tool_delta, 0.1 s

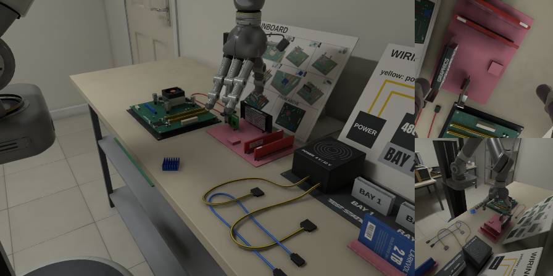R 91 298 786, -1 100 -1, -58 -1 -82, 143, tips 0 -84 176, 30 125 157, 0 82 178, -30 116 165. Camera 434, -1 47 88, 100 2 0

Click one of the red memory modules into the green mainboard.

R556512501501501524501t500499500i500500500m500500500r500506495
